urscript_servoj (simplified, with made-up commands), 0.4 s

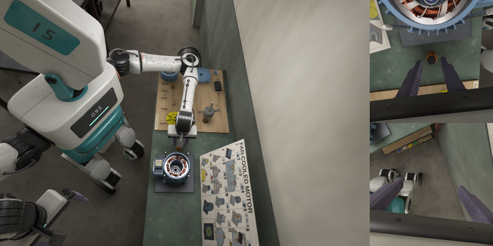R joints -4 122 36 116 -47 99 -139, 309 -315 357, 0 0 -100, 0 -100 0, 128. L joints 79 44 -84 112 82 -92 8, 419 178 84, 0 0 -100, -85 -52 0, 43. Torso joints 376. Base. Camera 556 -174 1019, -17 44 -88, 85 51 9
right: servoj([-0.0646, 2.1330, 0.6209, 2.0237, -0.8244, 1.7325, -2.4226])
right: rq_move(0)
left: servoj([1.3837, 0.7760, -1.4654, 1.9464, 1.4345, -1.5973, 0.1366])
left: rq_move(169)
set_torso([0.376])
set_base([0.000, 0.000, 0.0000])

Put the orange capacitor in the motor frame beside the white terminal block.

left: servoj([1.3302, 0.7700, -1.4930, 1.9318, 1.3754, -1.5497, 0.1333])
